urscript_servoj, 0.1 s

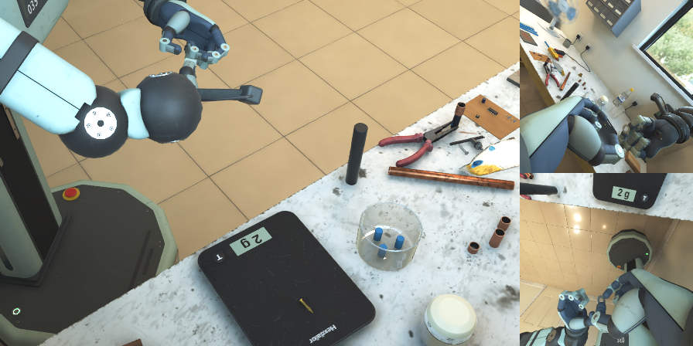R joints 152 37 -8 101 -45 -70 113, 419 -200 240, -9 100 -2, -25 -4 -97, 4, tips 15 26 90, 15 49 92, 5 36 58, -8 35 51. L joints 94 21 80 128 4 56 21, 413 -160 239, 7 -100 -1, -96 -7 26, 16, tips 14 -20 91, 14 -59 92, 5 -37 62, -9 -34 55. Torso joints 659. Camera 598 -791 733, -9 66 -75, 99 14 0
servoj([2.6571, 0.6505, -0.1442, 1.7683, -0.7823, -1.2213, 1.9661]) # right
rq_move(242) # right
set_thumb([0.015, 0.026, 0.090]) # right
set_index([0.015, 0.049, 0.092]) # right
set_middle([0.005, 0.036, 0.058]) # right
set_ring([-0.008, 0.035, 0.051]) # right
servoj([1.6482, 0.3746, 1.3900, 2.2327, 0.0663, 0.9712, 0.3746]) # left
rq_move(205) # left
set_thumb([0.014, -0.020, 0.091]) # left
set_index([0.014, -0.059, 0.092]) # left
set_middle([0.005, -0.037, 0.062]) # left
set_ring([-0.009, -0.034, 0.055]) # left
set_torso([0.659])

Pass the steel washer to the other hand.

servoj([2.6616, 0.6431, -0.1347, 1.8004, -0.7754, -1.1914, 1.9704]) # right
rq_move(255) # right
set_thumb([0.015, 0.029, 0.089]) # right
set_index([0.016, 0.047, 0.090]) # right
set_middle([0.005, 0.036, 0.059]) # right
servoj([1.6489, 0.3738, 1.3909, 2.2322, 0.0685, 0.9715, 0.3766]) # left
rq_move(204) # left
set_thumb([0.014, -0.019, 0.091]) # left
set_index([0.014, -0.060, 0.091]) # left
set_middle([0.005, -0.037, 0.063]) # left
